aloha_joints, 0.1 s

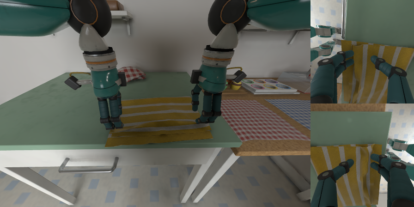R joints 72 47 -71 99 78 -84 -118, 441 -136 850, -1 0 -100, -100 -7 1, 39, tips 0 -29 145, 12 28 147, -12 28 147. L joints 70 44 -68 102 74 -87 -101, 422 112 848, -1 0 -100, 99 14 -1, 39, tips 0 29 146, 12 -28 146, -12 -28 146. Torso joints 487. Base. Head 0 36. Camera 196 0 1061, 81 0 -58, 0 -100 0
[1.216, 0.767, -1.184, 1.783, 1.297, -1.527, -1.764, 0.31, 0.000, 0.029, 0.146, 0.012, -0.028, 0.146, -0.012, -0.028, 0.146, 1.264, 0.827, -1.243, 1.730, 1.361, -1.458, -2.056, 0.31, 0.000, -0.029, 0.145, 0.012, 0.028, 0.147, -0.012, 0.028, 0.147, 0.487, 0.000, 0.000, 0.000, -0.001, 0.621]

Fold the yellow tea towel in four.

[1.217, 0.769, -1.183, 1.781, 1.298, -1.526, -1.774, 0.33, 0.000, 0.031, 0.146, 0.012, -0.029, 0.146, -0.012, -0.029, 0.146, 1.261, 0.831, -1.241, 1.744, 1.357, -1.460, -2.034, 0.34, 0.000, -0.031, 0.145, 0.012, 0.029, 0.147, -0.012, 0.029, 0.147, 0.487, 0.000, 0.000, 0.000, -0.001, 0.621]
